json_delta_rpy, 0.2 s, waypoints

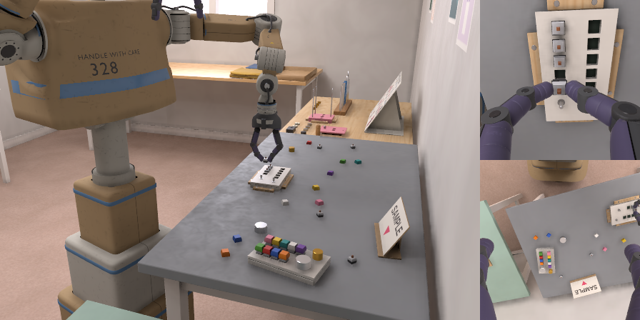R 283 28 1356, 0 0 -100, 0 100 0, 126, tips 0 -74 146, 0 74 147. L 328 342 915, 0 0 -100, 96 29 0, 10, tips 0 13 146, 0 -14 147. Base. Camera 1039 -750 1378, -56 75 -34, 80 60 -1

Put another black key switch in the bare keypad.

{"right": {"position": {"x": 0.0, "y": 0.1, "z": 0.0}, "rotation": {"roll": 0.1, "pitch": 0.0, "yaw": 0.0}}, "left": {"position": {"x": 2.0, "y": -5.2, "z": -1.6}, "rotation": {"roll": -0.2, "pitch": -0.1, "yaw": 0.0}, "grip": 0.00, "thumb": {"thumb_x": 0.0, "thumb_y": -4.3, "thumb_z": -1.6}, "index": {"index_x": 0.0, "index_y": 5.2, "index_z": -2.2}}}
